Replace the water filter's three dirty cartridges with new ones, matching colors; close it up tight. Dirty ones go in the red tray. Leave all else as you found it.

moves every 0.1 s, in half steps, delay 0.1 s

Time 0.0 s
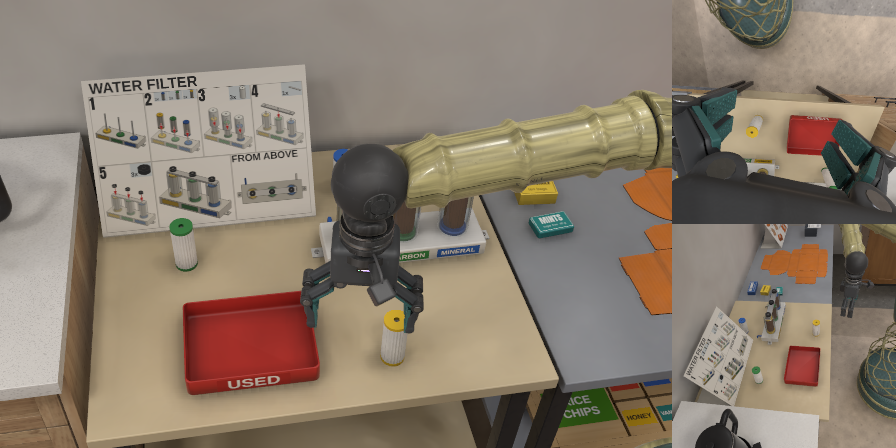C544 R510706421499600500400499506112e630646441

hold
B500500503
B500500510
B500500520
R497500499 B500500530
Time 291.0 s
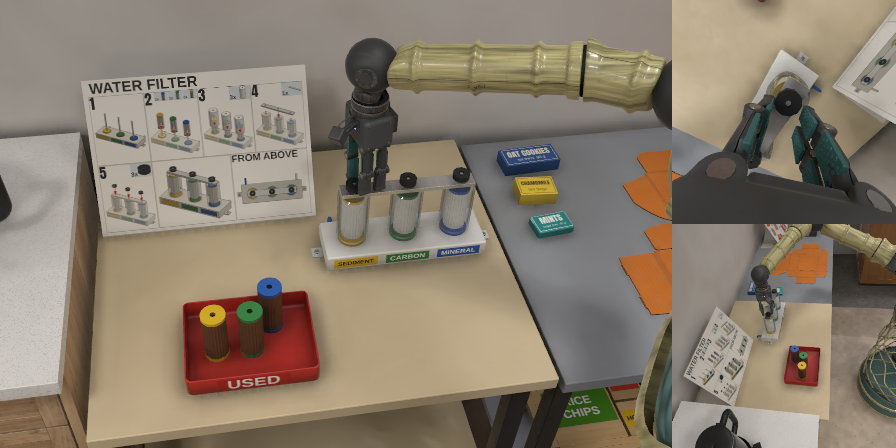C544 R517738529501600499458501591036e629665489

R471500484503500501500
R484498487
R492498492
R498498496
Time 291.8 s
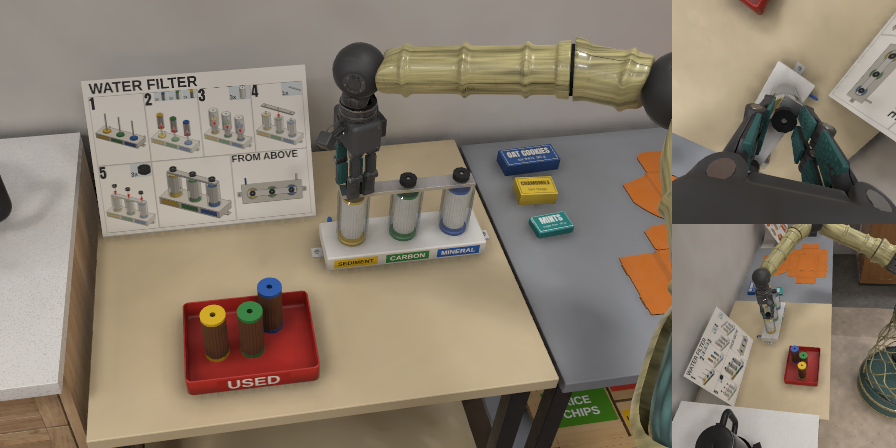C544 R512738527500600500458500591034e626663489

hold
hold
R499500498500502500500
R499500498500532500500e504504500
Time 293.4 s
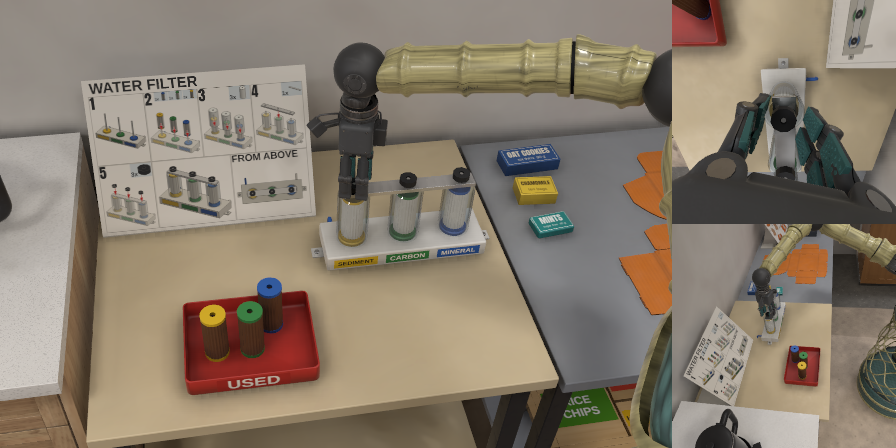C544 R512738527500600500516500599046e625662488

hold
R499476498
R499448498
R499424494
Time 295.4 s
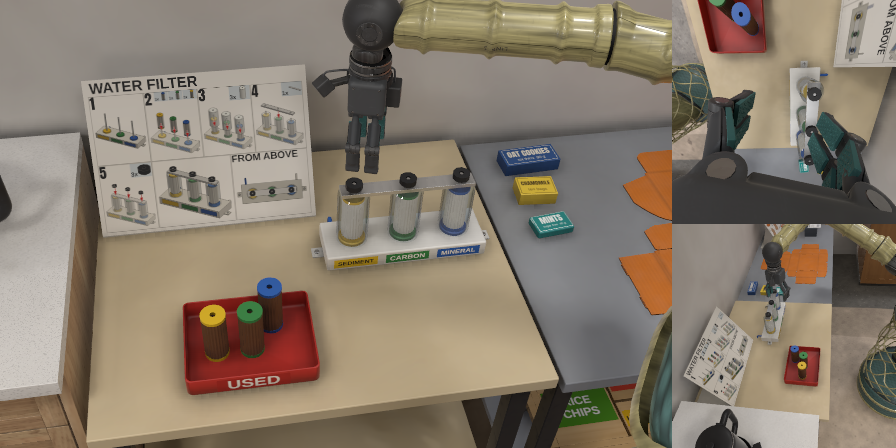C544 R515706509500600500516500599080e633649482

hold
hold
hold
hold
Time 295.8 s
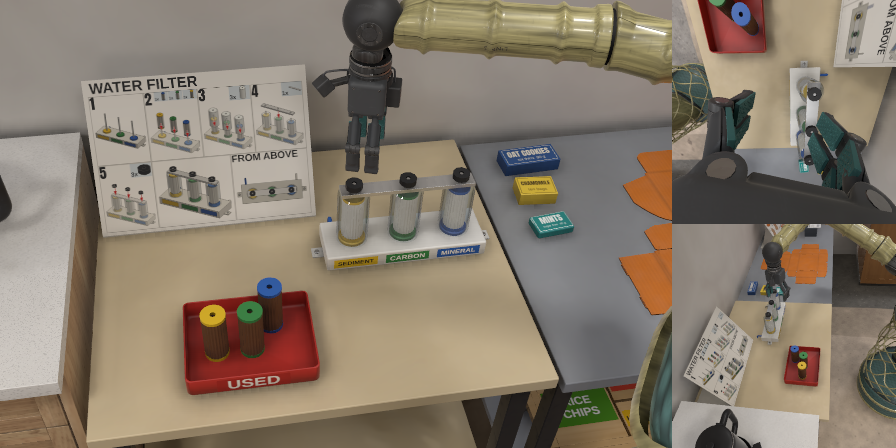C544 R515706509500600500516500599080e633649482

done
